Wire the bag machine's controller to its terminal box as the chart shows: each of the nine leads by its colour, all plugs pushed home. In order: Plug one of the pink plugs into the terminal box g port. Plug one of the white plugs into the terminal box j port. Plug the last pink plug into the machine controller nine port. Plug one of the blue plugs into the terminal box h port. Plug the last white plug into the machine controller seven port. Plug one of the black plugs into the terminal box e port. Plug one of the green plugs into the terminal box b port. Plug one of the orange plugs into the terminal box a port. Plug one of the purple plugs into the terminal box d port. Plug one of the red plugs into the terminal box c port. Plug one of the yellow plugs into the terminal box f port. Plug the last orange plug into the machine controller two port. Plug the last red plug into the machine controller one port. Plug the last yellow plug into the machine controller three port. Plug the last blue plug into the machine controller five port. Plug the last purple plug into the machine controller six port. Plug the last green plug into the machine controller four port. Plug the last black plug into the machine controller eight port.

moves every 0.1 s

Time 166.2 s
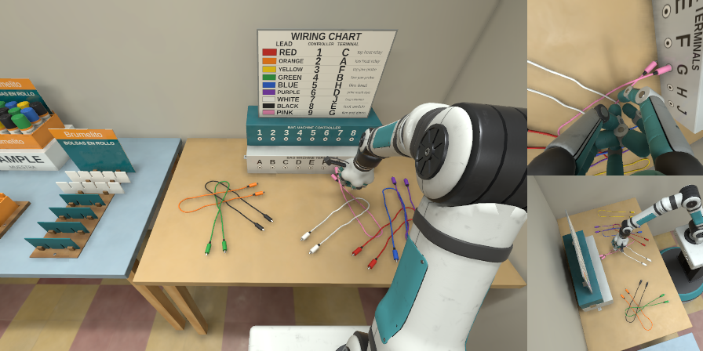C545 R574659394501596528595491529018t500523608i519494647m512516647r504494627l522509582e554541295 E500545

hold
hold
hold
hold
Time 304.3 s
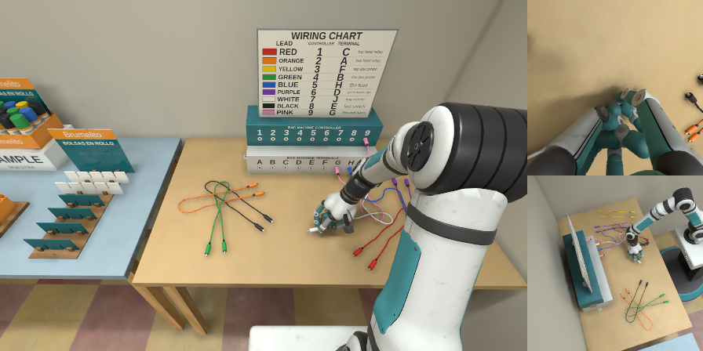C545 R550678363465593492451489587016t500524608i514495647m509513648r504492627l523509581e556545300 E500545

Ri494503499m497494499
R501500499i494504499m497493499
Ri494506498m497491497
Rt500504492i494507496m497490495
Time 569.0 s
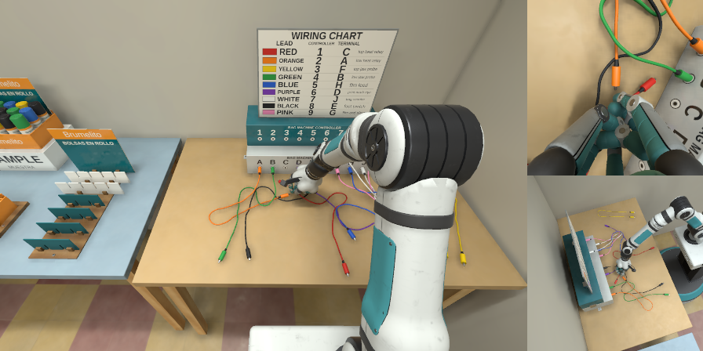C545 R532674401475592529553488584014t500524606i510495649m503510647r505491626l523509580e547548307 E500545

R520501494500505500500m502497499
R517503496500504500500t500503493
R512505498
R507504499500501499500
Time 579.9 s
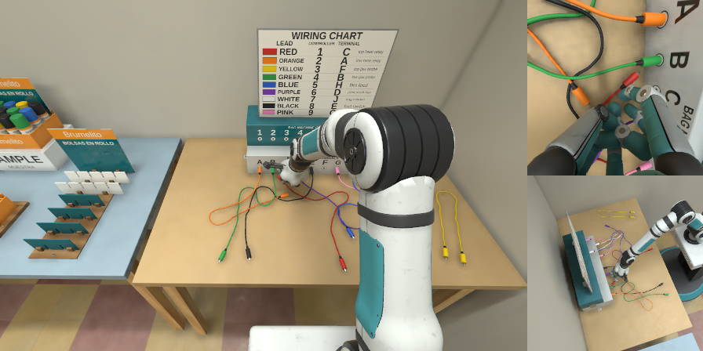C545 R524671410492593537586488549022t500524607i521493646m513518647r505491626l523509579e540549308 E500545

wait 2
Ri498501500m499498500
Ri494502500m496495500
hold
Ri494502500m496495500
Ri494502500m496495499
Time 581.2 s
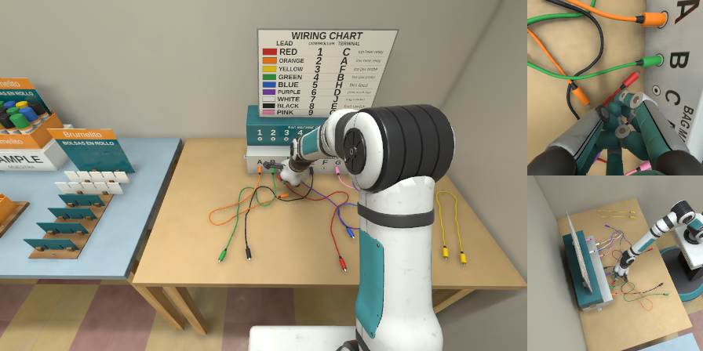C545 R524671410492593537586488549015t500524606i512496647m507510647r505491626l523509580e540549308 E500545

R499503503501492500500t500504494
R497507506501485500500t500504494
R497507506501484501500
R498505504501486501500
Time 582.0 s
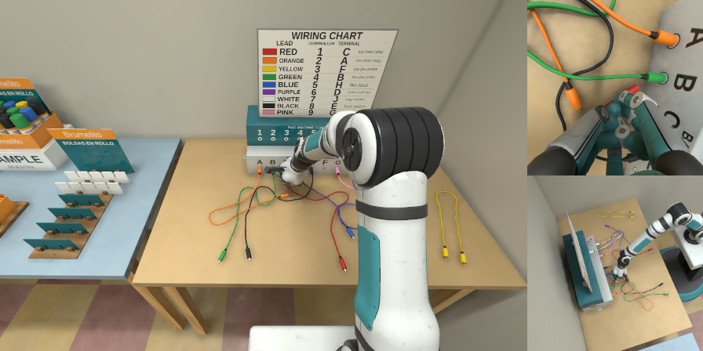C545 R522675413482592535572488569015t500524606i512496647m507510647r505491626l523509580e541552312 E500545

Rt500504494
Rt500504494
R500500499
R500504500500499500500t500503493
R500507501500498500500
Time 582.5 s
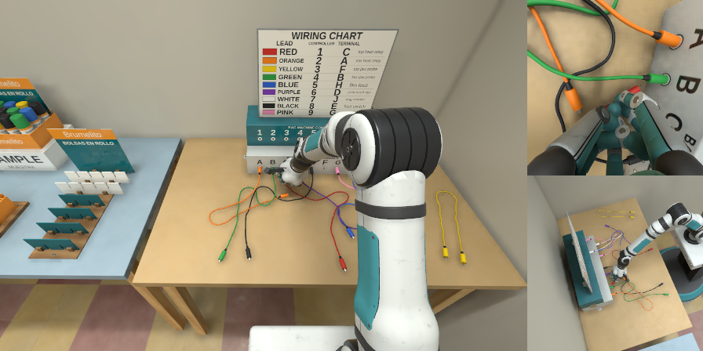C545 R522676413482592534571488570015t500524605i512496647m507510647r505491626l523509580e541553313 E500545

R500506502
R500504501
R500502501t500504494i500502499m501499499
R500502500t500504494i500502499m502498499
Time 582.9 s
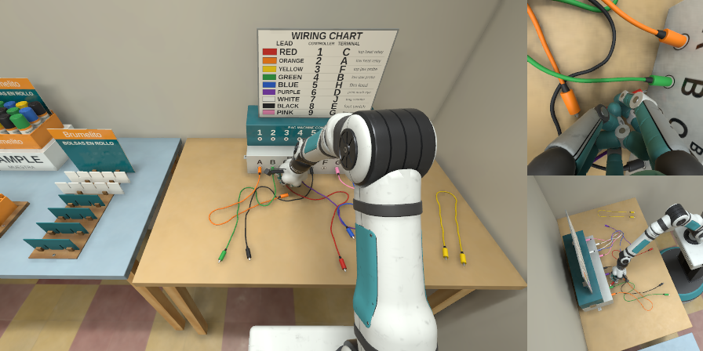C545 R522678414481592534570488570015t500524606i511496646m506510646r505491626l523509580e541554315 E500545

R500503500i501503500
R500503500t500503493m503498500
Ri502504501m504497501
hold
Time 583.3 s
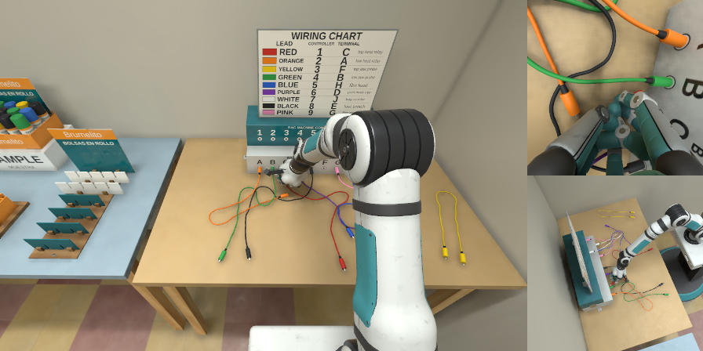C545 R522678414481592535570488570015t500524605i511496646m506510646r505491626l523509580e541554316 E500545

Ri501501501m502499501
Rt500504494i502501502m502500501
Rt500504494m503500501
R500500499i503502502m504500502
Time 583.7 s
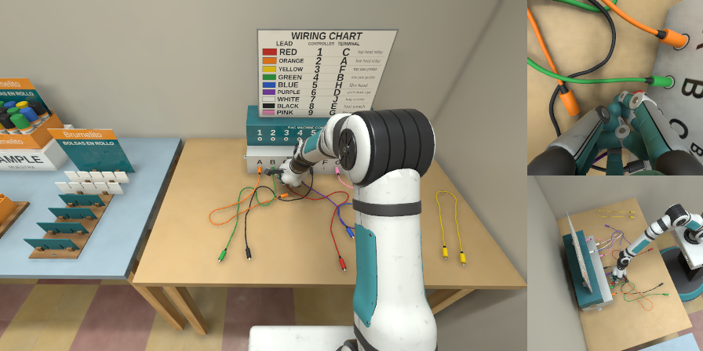C545 R522678414481592535570488570015t500524605i510496647m506510647r505491626l523509580e541554315 E500545

R501498499t500503493i504502502m505499502
R502494498500502500500i505502501m505498501
R504491496500504500500i503501500
R506488495500504500500t500504494i500502498m500496498
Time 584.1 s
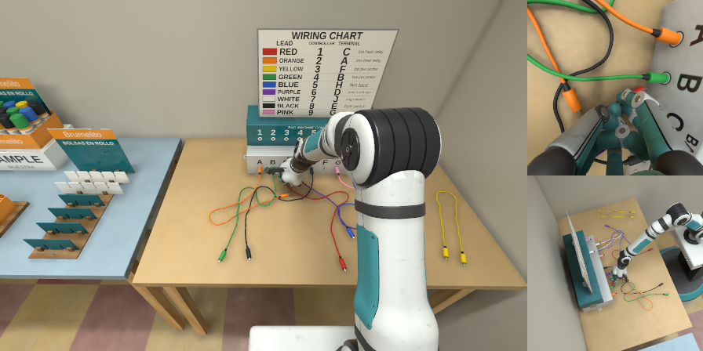C545 R523675413483592535573488568017t500524606i516496649m511511649r505491626l523509579e541553313 E500545

R507487495500505500500t500504494i496502497m497497496
R505489496500504500500t500504494i492502495m494498496
R503493497500502500500i489503494m493498496
R502497498500501500500
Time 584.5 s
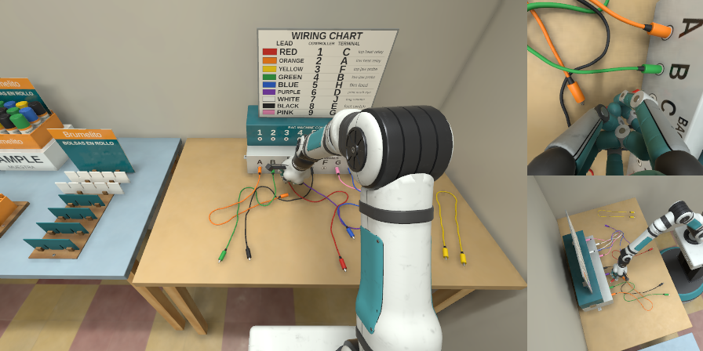C545 R524672412484592536576488564015t500524607i509496645m504511645r505491626l523509579e541550310 E500545

hold
R501499499
hold
hold
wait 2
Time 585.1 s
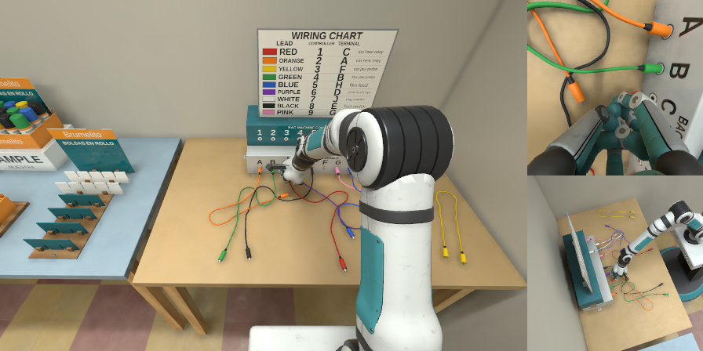C545 R525672412485592536576488564015t500524607i508496644m502511645r505491626l523509580e541550310 E500545

R499497498500507500500
R498495498499515500500
R497494499498517499500
R497495501498516499500
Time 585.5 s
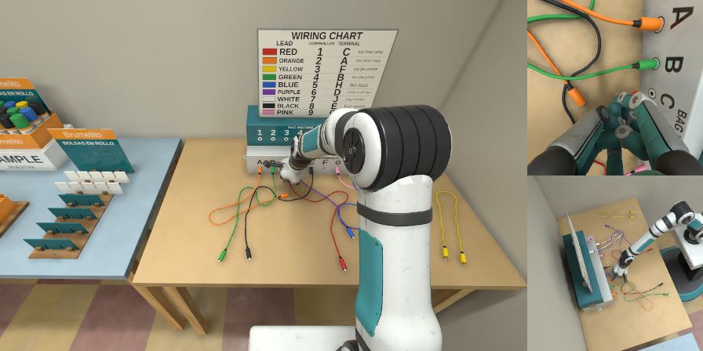C545 R524670412491593536586488550015t500525606i507496644m502511645r505491626l523509580e539550309 E500545

R498497506499511500500
R500499510499506500500
R501500507
hold
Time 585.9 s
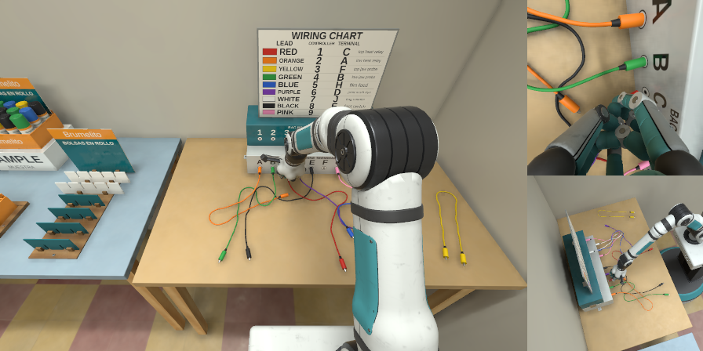C545 R523670415496594535591489540015t500524607i507496644m502511645r505491626l523509580e538551311 E500545

hold
hold
hold
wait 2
R502499501499502500500
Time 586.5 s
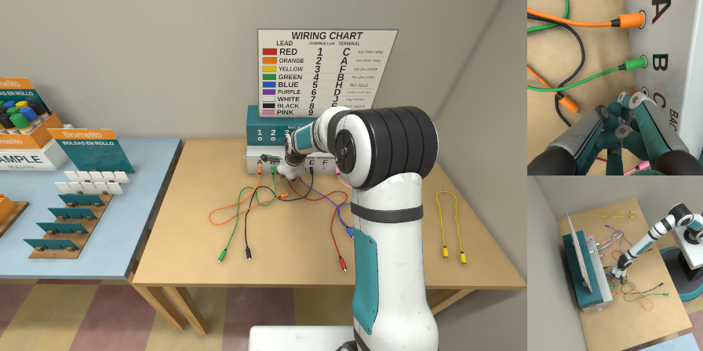C545 R523670415496593535591489540015t500524607i507496644m502511645r505491626l523509580e538551311 E500545

R502499502499503500500
R502499501499502500500
hold
R501499499
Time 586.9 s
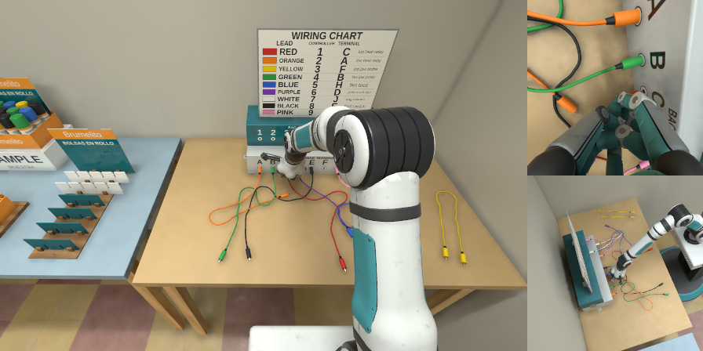C545 R524670416497594534592489538015t500525606i507496644m502511645r505491626l523509580e538552312 E500545

hold
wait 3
R500498500
R499497501
R500497501
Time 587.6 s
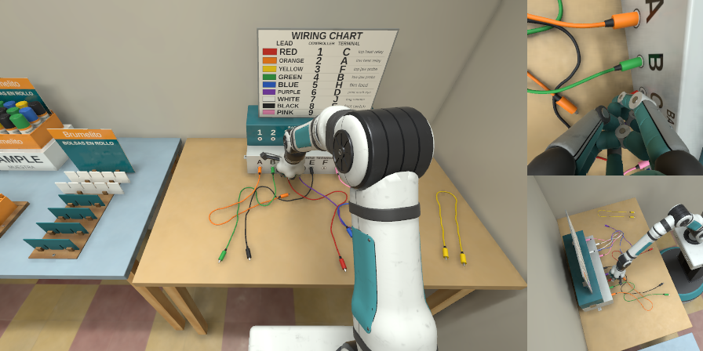C545 R523670416497594534592489538015t500525606i507496644m502511645r505491626l523509580e538552312 E500545

hold
Rt500503493i506501504m507498502
Rt500504494i508502504m510496503
Ri510503505
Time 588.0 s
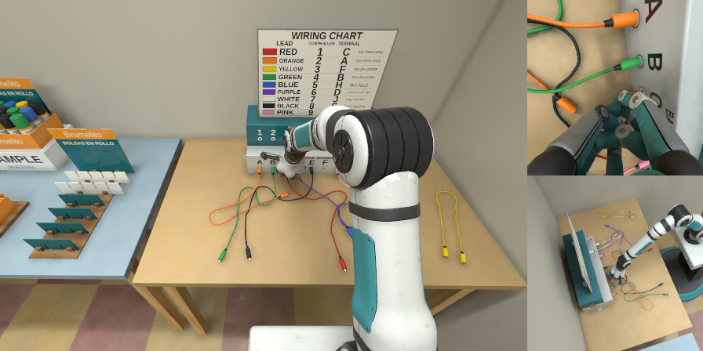C545 R523670416497594534592489538015t500524606i512495647m506510646r505491626l523509580e538552312 E500545

Ri510505504m510496502
Rt500503493i508507503m510497502
Ri506509501
hold
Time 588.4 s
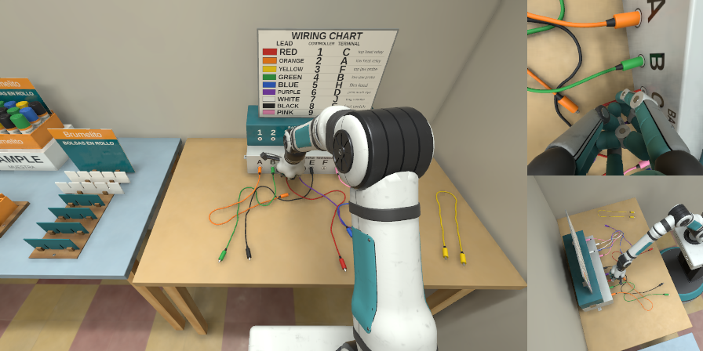C545 R523670416497594534592489538016t500524606i515495649m509510648r505491626l523509580e538552312 E500545

hold
R500498503
hold
R500498504
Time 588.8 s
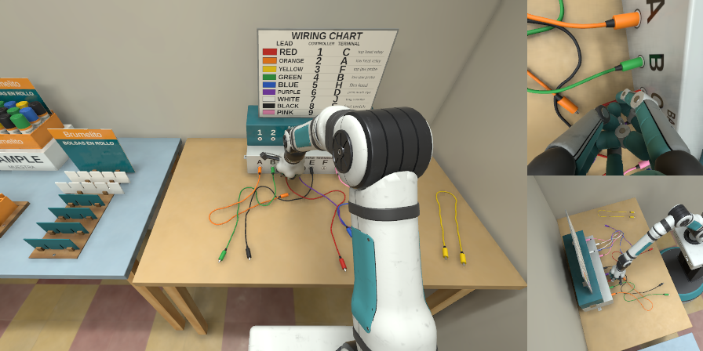C545 R523670416497594533592489538016t500524605i515495649m508509648r505491626l523509580e538552313 E500545

hold
R500498504
R500497505t500503493i495503496m500502499
Rt500503494i494504496m501505500
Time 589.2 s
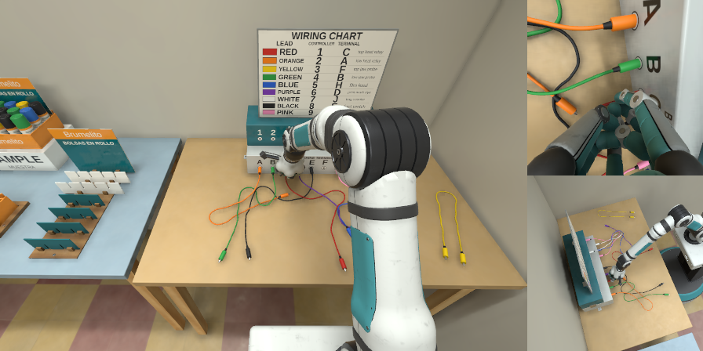C545 R523669417497594534592489538014t500524606i512494647m505509646r505491626l523509580e537553313 E500545

Rt500504494i494506495m503506500
Ri496508496m506505501
Ri498508498m511502503
Rt500503493i501507500m513500504
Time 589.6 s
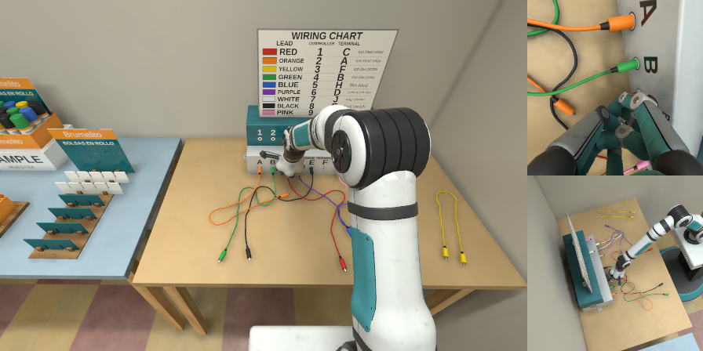C545 R523669418497594534592489538017t500525606i509498645m504514645r505491626l523509580e537553313 E500545

R501499500
hold
Ri503498502m504494501
Rt500504494i504496502m505489500
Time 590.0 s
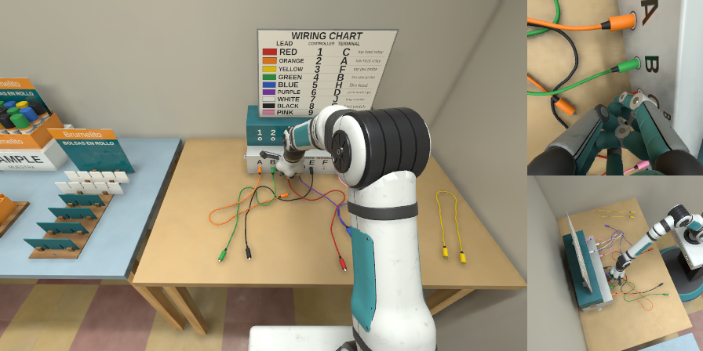C545 R523670418497594534592489538016t500524606i510496646m504512646r505491626l523509579e537553313 E500545

Ri506495503m505488499
Ri507498503m506490500
Rt500503493i507504502m509495500
Ri505510501m510501502
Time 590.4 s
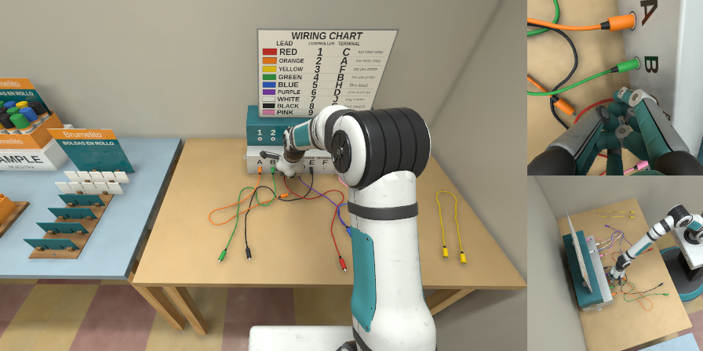C545 R523670418497594534592489538012t500524605i513490648m506504646r505491626l523509580e537553313 E500545

R501499500501501500500
R500499501501503500500
R499498503500504501500t500504494i497507498m501506501
R499498504500504501500t500504494i495511496m501508501
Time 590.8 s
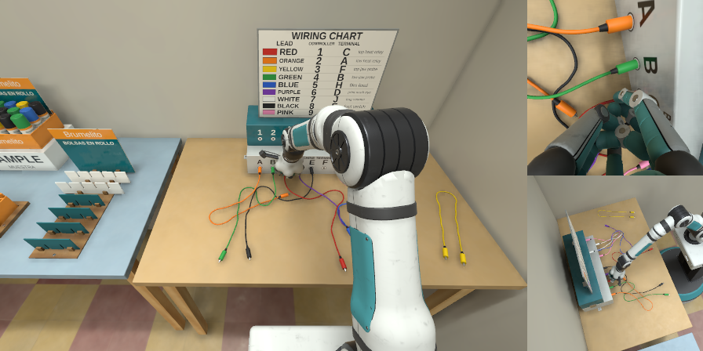C545 R522669418498594534593490534013t500524606i511493647m505508645r505491626l523509580e537553313 E500545

R500499503501504500500i494513495m501509502
R500499501501503500500t500503493i497512497m506508503
R501499500i502509500m511505505
Ri505500503m510499503
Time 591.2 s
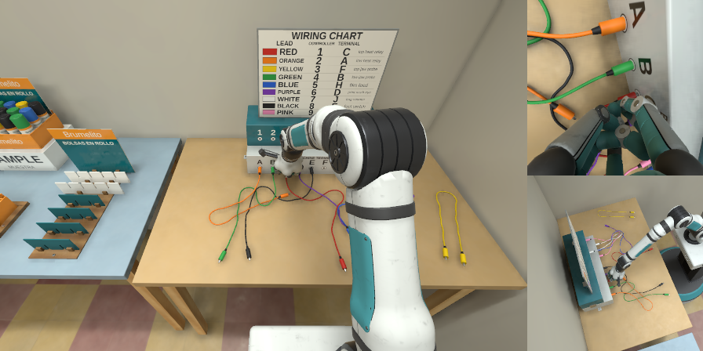C545 R522669418499594534594490531021t500524605i507505643m510518649r505491626l523509580e537553313 E500545

Ri506493504m501494500
Rt500504494i509486506m496493497
Rt500504494i509486506m492491495
Ri510485505
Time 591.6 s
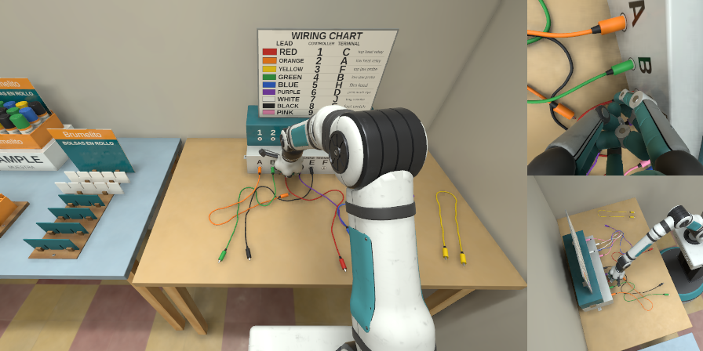C545 R522669418499594535594489531016t500524605i514492649m508511647r505491626l523509580e537553313 E500545

Rt500503493i506493502
Ri499503499m498496498
Ri496508498
Rt500504494i495508497
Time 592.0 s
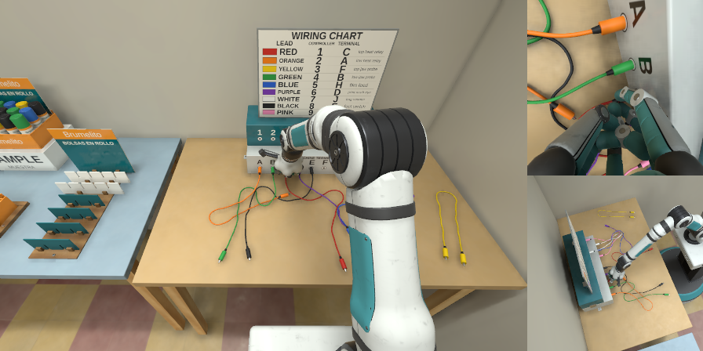C545 R522669418499594534594489531013t500524606i515493648m505507645r505491626l523509580e537553313 E500545

Rt500504494i496505498
R502499500t500504494
hold
R503498500t500503493
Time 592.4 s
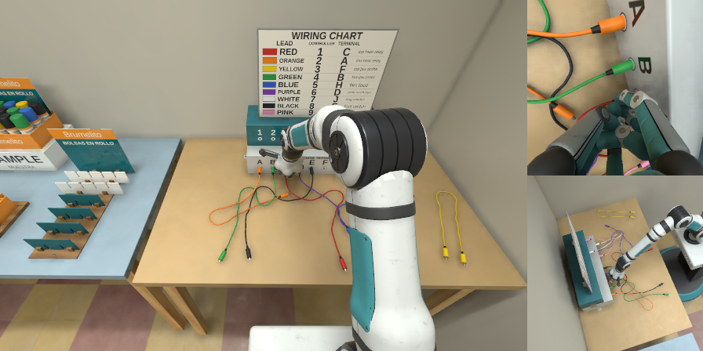C545 R522669418499594534594490531013t500525605i512495647m505507644r505491626l523509580e537553313 E500545

R503498500i498503499
R503498500i497504499
R503498500i497506498
Rt500504494i496507497
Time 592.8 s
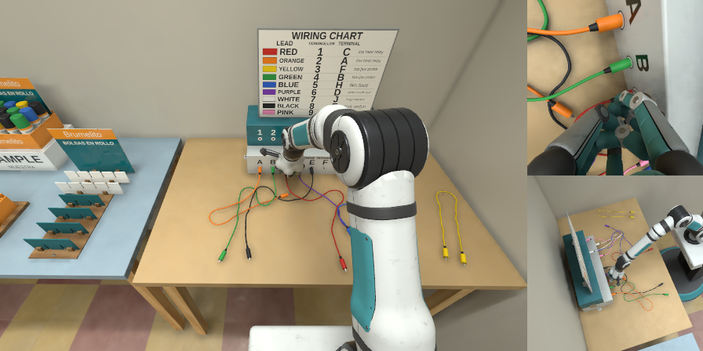C545 R523669419499594534594490531013t500524606i511497647m504507645r505491626l523509579e537553313 E500545

Rt500504494i497506497
Ri499501499
Rt500503493i500499500
hold
